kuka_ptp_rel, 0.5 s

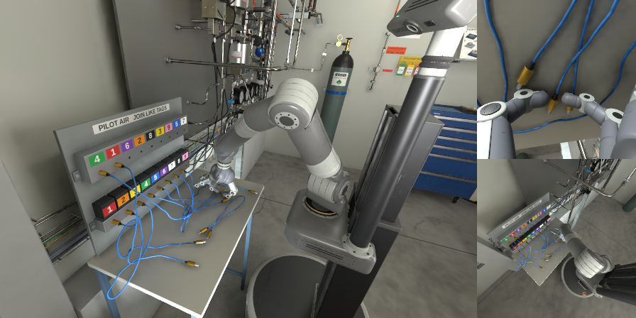R joints -66 38 -71 128 -120 -45 152, 507 3 739, 15 -13 -98, 99 5 15, 18, tips 0 -24 159, 30 124 157, 0 18 160, -30 125 157. Torso joints 561. Camera 97 750 1353, 36 -82 -45, -90 -43 6

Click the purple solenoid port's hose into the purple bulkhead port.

PTP_REL {A1 0.34, A2 0.18, A3 0.44, A4 -0.02, A5 0.28, A6 0.25, A7 -0.28}
GRIP(3.0)
SET_thumb({thumb_x 0.0, thumb_y 3.8, thumb_z 0.1})
SET_middle({middle_x 0.0, middle_y -7.1, middle_z 0.8})
